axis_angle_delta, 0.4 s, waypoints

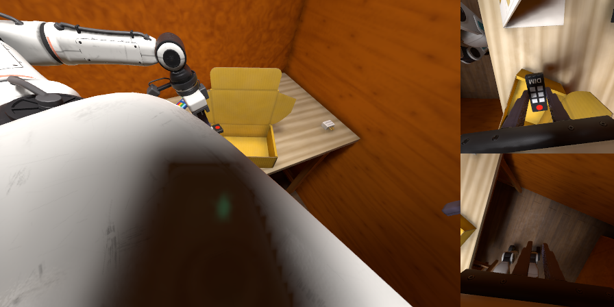R 461 -157 1073, 0 0 -100, -9 -100 0, 24. L 300 404 940, 15 -11 -98, 20 98 -7, 41. Base. Head 50 55. Camera 116 55 1347, 37 44 -82, 77 -64 0

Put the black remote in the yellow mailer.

right position: 0.0 0.0 0.0
left position: 2.7 -2.7 -0.6; rotation: 0.06 0.06 1.00 28.0; gripper: 3.5
base: 0.0 0.0 0.0
